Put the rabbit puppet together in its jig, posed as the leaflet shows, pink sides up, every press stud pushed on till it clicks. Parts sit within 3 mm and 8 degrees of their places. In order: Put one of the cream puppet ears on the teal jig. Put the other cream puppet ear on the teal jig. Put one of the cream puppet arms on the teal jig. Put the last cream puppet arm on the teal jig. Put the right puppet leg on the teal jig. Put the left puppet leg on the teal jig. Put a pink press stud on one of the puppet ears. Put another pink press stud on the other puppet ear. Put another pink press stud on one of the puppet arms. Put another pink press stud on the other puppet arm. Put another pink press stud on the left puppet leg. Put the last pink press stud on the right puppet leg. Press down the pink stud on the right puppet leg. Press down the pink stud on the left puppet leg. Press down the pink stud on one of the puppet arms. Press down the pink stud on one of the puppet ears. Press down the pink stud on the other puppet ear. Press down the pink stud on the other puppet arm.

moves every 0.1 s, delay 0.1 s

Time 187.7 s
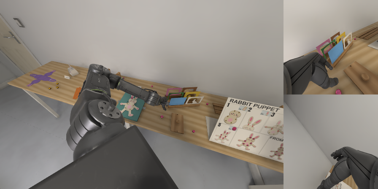C546 R640530240527521594596495473081t513490603i518589604m503590605r489590602l476588586e594564143 L542640353538591483460500408015t513480604i512441606m505464562r492466555l482467550e449570346 E556546

L570500457496525493500
L569504458495526493500e557521501
L567514460494527494500e562516499
L559526465493528494500e564510497
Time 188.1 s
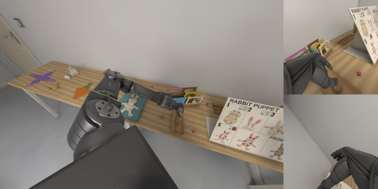C546 R640530240527521594596495473081t513490603i518589604m503590605r489590602l476588586e594564143 L568640337537587467434500425015t513480604i512441606m505464562r492466555l482467550e465580347 E556546

L543538474493526495500e560503496
L527545483494523495500e562490496
L515542494496516496500
L507534502498510497500
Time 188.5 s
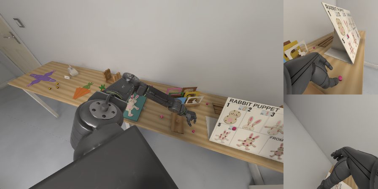C546 R640531240527521594596495473081t513490603i518589604m503590605r489590602l476588586e594564143 L583649327530582451416499446015t513480604i512441606m505464562r492466555l482467550e485581346 E556546

L502522506
L500512505501502499500
L499506503
hold
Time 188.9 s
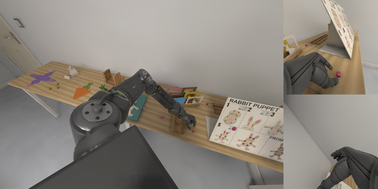C546 R640531240527521594596495473081t513490603i518589604m503590605r489590602l476588586e594564142 L586660326526580445410500457015t513480604i512441606m505464562r492466555l482467550e498576345 E556546

hold
hold
hold
L502504494
L506508490
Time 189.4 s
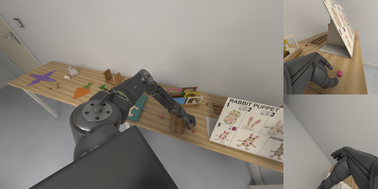C546 R640531240527521594596495474081t513490603i518589604m503590605r489590602l476588586e594564142 L586661327526580446410501457015t513480604i512441606m505464562r492466555l482467550e499576345 E556546

L507510486
L506509487500500501500
L504506491
L501503495
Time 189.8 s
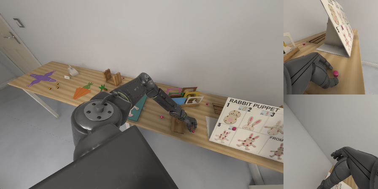C546 R640531240527521594596495474081t513490603i518589604m503590605r489590602l476588586e594564142 L588664323526580446410500457015t513480604i512441606m505464562r492466555l482467550e500580343 E556546

hold
Lt500497500i500504500
Lt500495500i500507500
hold
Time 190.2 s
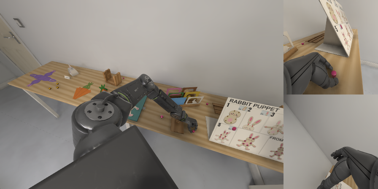C546 R640531240527521594596495474081t513490603i518589604m503590605r489590602l476588586e594564142 L589665322525580446410500457015t513480604i513441606m505464562r492466555l482467550e501581342 E556546

Lt500496500i501508499
Lt500496500i501508499
Lt500496500
Lt500499499i500502499
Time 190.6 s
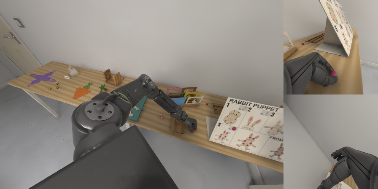C546 R640531240527521594596495474081t513490603i518589604m503590605r489590602l476588586e594564142 L589665322525580446410500457006t513475605i513450606m505464562r492466555l482467550e500581342 E556546

Lt500494498i501507497m500500499r500500499l501500499
Lt500490497i502511496m500500497r500500497l501500498
Lt500492498i501508498
Lt500491497i501508497m500500497l500500498
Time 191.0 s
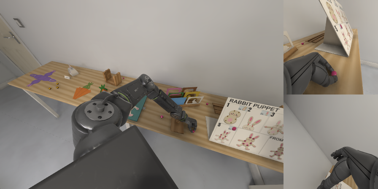C546 R640531240527521594596495474081t513490603i518589604m503590605r489590602l476588586e594564142 L589665322525580446410500457005t513475604i513451605m505464562r492466555l482467550e500581342 E556546

Lt500492498i501507498m500500497r500500498l500500498
Lt500495499i501504499r500500498l500500498
Lm500500497r500500498l500500498
Lr499499498
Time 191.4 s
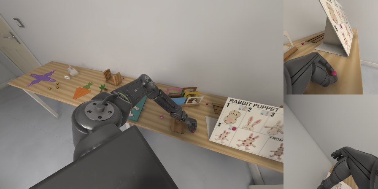C546 R640531240527521594596495474081t513490603i518589604m503590605r489590602l476588586e594564142 L589665322525580446410500457005t513474604i513451605m505464558r492466551l482467547e500581342 E556546

Lm500499499l500499499
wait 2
L499489499499499499500
L495477500499497499500
L482467509499493500500
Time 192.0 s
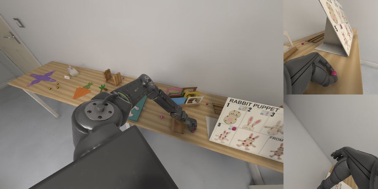C546 R640531240527521594596495474081t513490603i518589604m503590605r489590602l476588586e594564142 L589665322525580446410500457005t513474604i514451606m505463556r491465549l482466545e500581342 E556546

L466464521500489500500
L450471533501486500500i500506498
L439481540501485499500t501493498i501507497m500500499l500500499
L434491543500486499500t500492498i501508497m500500498r500499499
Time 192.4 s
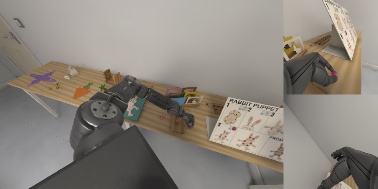C546 R640531240527521594596495474081t513490603i518589604m503590605r489590602l476588586e594564142 L581654327530580448414499448005t513474604i513451606m505463556r491465549l482466545e481585345 E556546

L432497543500486499500t501490497i502509497r500499498l500499498
L432499543500487500500t501489497i502510497m500500498
L432500543500487500500i502511496
L432500543500487500500t501488497i501512496r500499499
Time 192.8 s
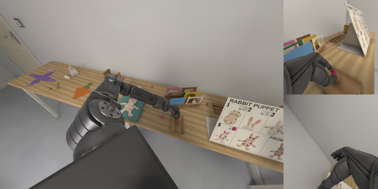C546 R640531240527521594596495474081t513490603i518589604m503590605r489590602l476588586e594564142 L560652341539580454424500435005t513474604i514451605m505463554r491464548l481465543e459582345 E556546

L432500542500487500500
L432500542500487500500
L433500542500487500500
L433500542500487500500
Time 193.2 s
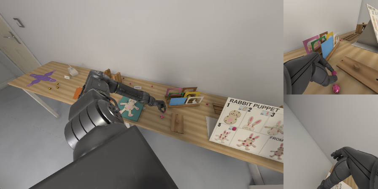C546 R640531240527521594596495474081t513490603i518589604m503590605r489590602l476588586e594564142 L541652354545580460433500426004t513474604i513451605m505463553r491464547l481465543e444575343 E556546

L433500542500487500500
L432501542500486500500
L433500542500486500500
L433500543500486500500e486484494
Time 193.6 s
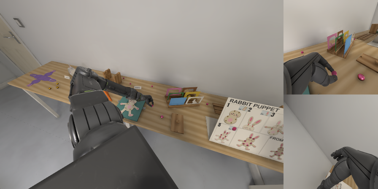C546 R640531240527521594596495474081t513490603i518589604m503590605r489590602l476588586e594564142 L517652370551580467446500416004t513473604i513451605m505463553r491464547l481465543e434568339 E556546

L433500543501486500500e486490492
L436502540501486500500e486498490
L440505536500487500500e488504490
L455509526500490500500e494509494
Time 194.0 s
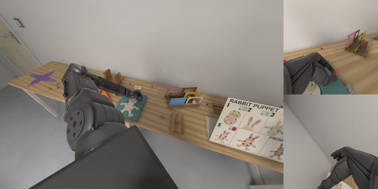C546 R640531240527521594596495474081t513490603i518589604m503590605r489590602l476588586e594564142 L496653384555579475459500409004t513473604i513451605m505463553r491464547l481465543e429564337 E556546

L472513516
L487511507
L495508502
L498504500t501490497i502510496
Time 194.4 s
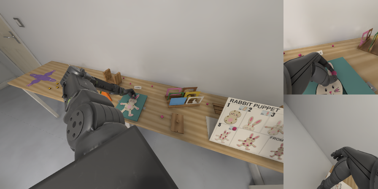C546 R641530240527521594596495474081t513490603i518589604m503590605r489590602l476588586e595564143 L485655391557579480467500406004t513473604i513451605m505463553r491464547l481465543e429567335 E556546

Lt501494498i501506498
Lt501495498i501505498m500500501r500501501l501501501
Lm500500502r500501502
Lt500495499
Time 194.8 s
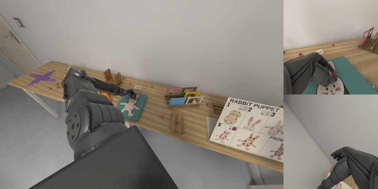C546 R641530240527521594596495474081t513490603i518589604m503590605r489590602l476588586e595564143 L485657391557579480467500405005t513474604i513451605m505463553r491464547l481465543e429568335 E556546

Lm500500502l500500501
hold
hold
L499499500500499500500
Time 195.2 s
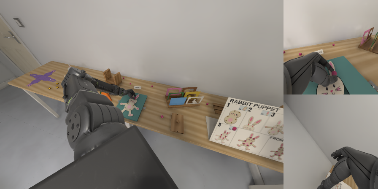C546 R641530240527521594596495474081t513490603i518589604m503590605r489590602l476588586e595564143 L485657392557579480468500405005t513474604i513451605m505463556r492465549l482466545e429568335 E556546

L498499501
L498500502
L498502501
L499504500
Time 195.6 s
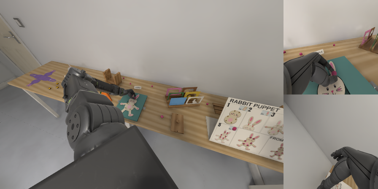C546 R641530240527521594596495474081t513490603i518589604m503590605r489590602l476588586e595564143 L484657392558579480468500405005t513474604i513451605m505463556r491465549l482466545e429568335 E556546

L499506499
L500505499
L500503499
hold
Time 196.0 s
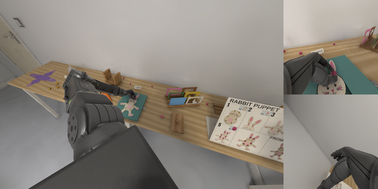C546 R641530240527521594596495474081t513490603i518589604m503590605r489590602l476588586e595564143 L484659392558579480468500405005t513474604i513451605m505463556r491465549l482466545e429570335 E556546

L499500499
hold
hold
Lt500497499i500502499
Lt499500500i500501500
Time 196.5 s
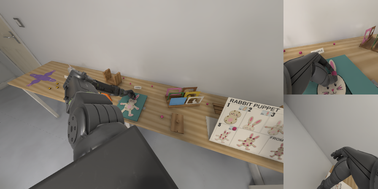C546 R641530240527521594596495474081t513490603i518589604m503590605r489590602l476588586e595564143 L484659392558579480468500405005t513474604i513451605m505463556r491465549l482466545e429571335 E556546

Lt500501500i500499500
Lt500502500i500498500
Lt500502500i500498500
Lt500503500i499497500
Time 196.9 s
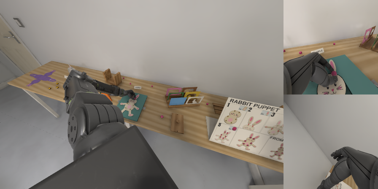C546 R641530240527521594596495474081t513490603i518589604m503590605r489590602l476588586e595564143 L484659392557579480468500405007t513476605i513450605m505463556r491465549l482466545e429571335 E556546

Lt500504500i499494500m500500502r500500502l500500501
Lt500502500m500499503r500500503l500500502
Lt500501500i500496500l500501504
Li500498500m500500502
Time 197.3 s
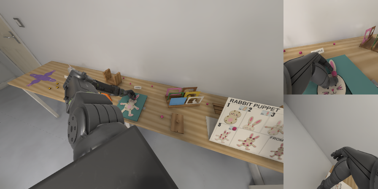C546 R641530240527521594596495474081t513490603i518589604m503590605r489590602l476588586e595564143 L484659392557579480468500405014t513479605i513444605m505462558r492465551l482466546e429571335 E556546

L500493498m500500502r500500502
L502483496500499499500l501501502
L511477485499496498500l501500501e484487491
L524476469499491495500m500500501r500500501l501500501e469502472
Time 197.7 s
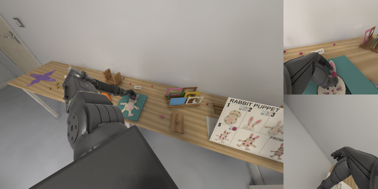C546 R641530240527521594596495474081t513490603i518589604m503590605r489590602l476588586e595564143 L484658392558579481469500405015t512480605i513442605m505462560r492465553l482467549e429569335 E556546

L534477455499487494500r500501501
L541479447500486493500m500501501
L544483445500487493500
L543488448500488493500m500501501r500501501e491571433
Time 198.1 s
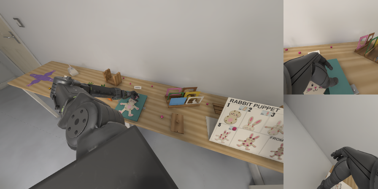C546 R640530240527521594596495474081t513490603i518589604m503590605r489590602l476588586e595564143 L494651380563576487480500402015t512480605i513442605m505462561r492465554l482467550e418574323 E556546

L537491457499490494500e502560445
L527494468499493495500e507542461
L517496480500496497500
hold
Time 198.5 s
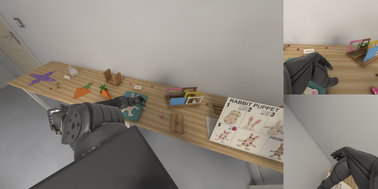C546 R641530240527521594596495474081t513490603i518589604m503590605r489590602l476588586e595564143 L506648366569572495493500400015t512480605i513442605m506463562r492466555l482467550e416594304 E556546

hold
hold
hold
E498500
E487500
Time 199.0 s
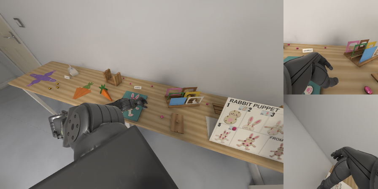C546 R641531240527521594596495474081t513490603i518589604m503590605r489590602l476588586e595564143 L509647364570571496494501400015t512480605i513442605m506463562r492466555l482467550e417598300 E556546

E464500
E435500
E404500
E377500
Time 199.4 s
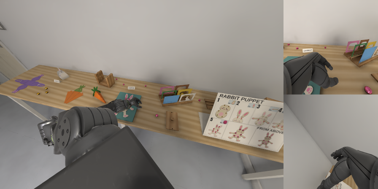C546 R638531256516521597599495485081t513490603i518589604m503590605r489590602l476588586e604564155 L493648364570571504506501400015t512480605i513442605m506463562r492466555l482467550e409598290 E549546

E355500
E340500
E333500
E334500
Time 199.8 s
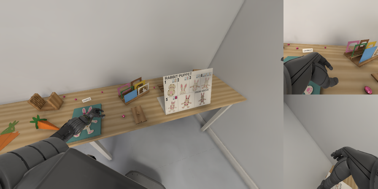C546 R602531326461521590591495540081t513490603i518589604m503590605r489590602l476588586e628564222 L422648339557571541558501419015t512480605i513442605m506463562r492466555l482467550e391598232 E517546

E344500
E360500
E384500
E413500
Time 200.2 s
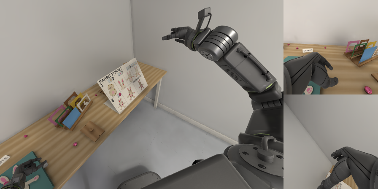C546 R519531369414521546546495589081t513490603i518589604m503590605r489590602l476588586e604564304 L370648265518571568596501473015t512480605i513442605m506463562r492466555l482467550e413598162 E478546

E446500
hold
hold
hold
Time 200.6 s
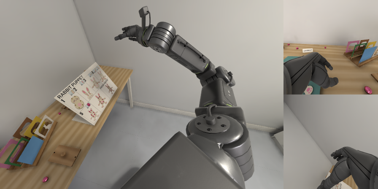C546 R477531368404521518517495598081t513490603i518589604m503590605r489590602l476588586e578564332 L366648225497571570600501503015t512480605i513442605m506463562r492466555l482467550e437598140 E461546

hold
hold
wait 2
B501498503
B502494511
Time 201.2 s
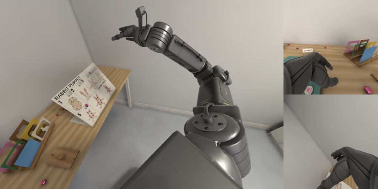C546 R475531368404521517516495599081t513490603i518589604m503590605r489590602l476588586e576564332 L366648223496571570600501505015t512480605i513442605m506463562r492466555l482467550e438598139 E460546

B503489520
B505485529
B507480538
B509476547
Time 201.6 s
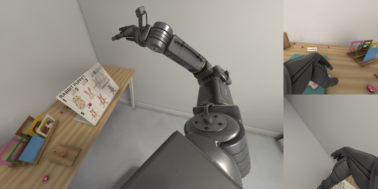C546 R475530368404521517516495599081t513490603i518589604m503590605r489590602l476588586e577564331 L366648224496571570600501504015t512480605i513442605m506463562r492466555l482467550e437598139 E460546

B511472554
B513468561
B514465567
B515463572
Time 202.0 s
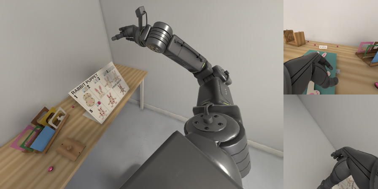C546 R475530368404521517516495599081t513490603i518589604m503590605r489590602l476588586e578564329 L366648224496571570600501504015t512480605i513442605m506463562r492466555l482467550e435598139 E460546

B516461576
B517459580
B517457583
B517457584
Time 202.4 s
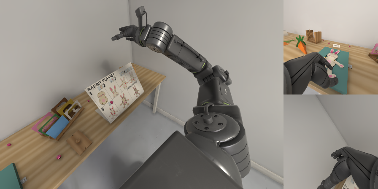C546 R475530368404521517516495599081t513490603i518589604m503590605r489590602l476588586e578564329 L366647223496571570600501504015t512480605i513442605m506463562r492466555l482467550e434598139 E460546

B518457584
B518457583
B517458582
B516459579
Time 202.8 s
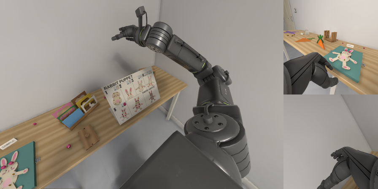C546 R475531368404521517516495599081t513490603i518589604m503590605r489590602l476588586e578564328 L366647223496571570600501504015t512480605i513442605m506463562r492466555l482467550e434598139 E460546

B516461575
B515464570
B513467564
B511470558
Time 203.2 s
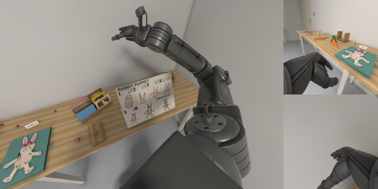C546 R475531368404521517516495599081t513490603i518589604m503590605r489590602l476588586e577564329 L365647223496571570600501505015t512480605i513442605m506463562r492466555l482467550e435598139 E460546

B510474551
B508478543
B506482534
B505486525
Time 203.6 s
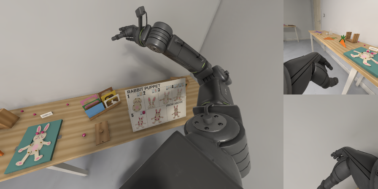C546 R475531368404521517516495599081t513490603i518589604m503590605r489590602l476588586e577564330 L366647223496571570600501505015t512480605i513442605m506463562r492466555l482467550e437598139 E460546

B503491516
B501496508
B499498506
B496496511
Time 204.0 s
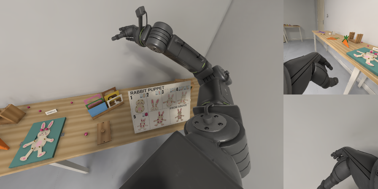C546 R475531368404521517516495599081t513490603i518589604m503590605r489590602l476588586e576564332 L366647223496571570600501505015t512480605i513442605m506463562r492466555l482467550e438598138 E460546

B491492521
B487488531
B485484539
B482480547
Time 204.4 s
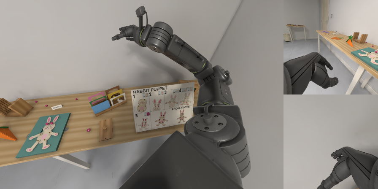C546 R475530368404521517516495599081t513490603i518589604m503590605r489590602l476588586e578564331 L366648223496571570600501504015t512480605i513442605m506463562r492466555l482467550e437597140 E460546

B479477555
B476475563
B475472568
B473470573
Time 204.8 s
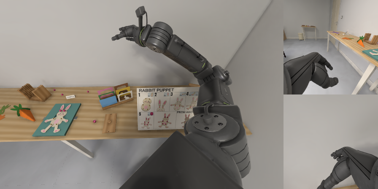C546 R475531368404521517516495599081t513490603i518589604m503590605r489590602l476588586e578564331 L366648223496571570600501504015t512480605i513442605m506463562r492466555l482467550e435597141 E460546

B471468577
B470466581
B469465583
B469465585
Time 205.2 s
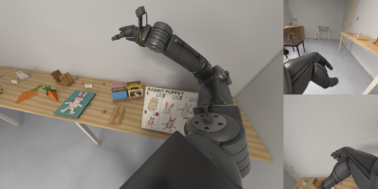C546 R475530368404521517516495599081t513490603i518589604m503590605r489590602l476588586e578564331 L366648224496571570600501504015t512480605i513442605m506463562r492466555l482467550e434598142 E460546

B469465584
B470465583
B470466581
B471468578
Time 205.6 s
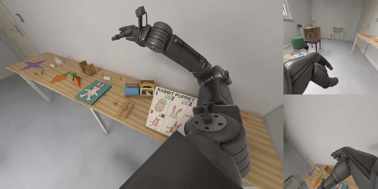C546 R475530368404521517516495599081t513490603i518589604m503590605r489590602l476588586e577564331 L366648224496571570600501504015t512480605i513442605m506463562r492466555l482467550e434598142 E460546

B472470574
B474472568
B477474562
B479477556
